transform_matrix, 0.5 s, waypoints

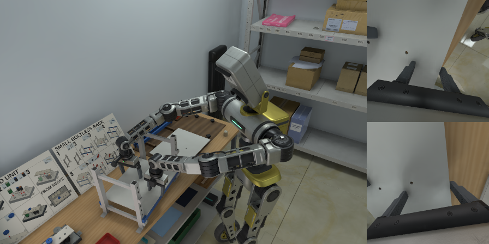R 585 -269 891, -6 7 -100, 64 -76 -9, 106. L 505 -97 889, 7 -7 -100, -65 75 -10, 62. Base. Camera 744 843 1943, -33 -76 -55, -91 42 -3
right matrix: 0.762 0.645 -0.057 0.585 0.647 -0.759 0.065 -0.269 -0.001 -0.086 -0.996 0.891; gripper: 0.106
left matrix: -0.753 -0.654 0.070 0.505 -0.657 0.750 -0.071 -0.097 -0.006 -0.099 -0.995 0.889; gripper: 0.062
base: 0.000 0.000 0.000

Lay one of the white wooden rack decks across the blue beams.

right matrix: 0.747 0.662 -0.060 0.598 0.664 -0.743 0.078 -0.279 0.007 -0.097 -0.995 0.918; gripper: 0.095
left matrix: -0.744 -0.665 0.068 0.491 -0.668 0.739 -0.081 -0.083 0.004 -0.105 -0.994 0.921; gripper: 0.060
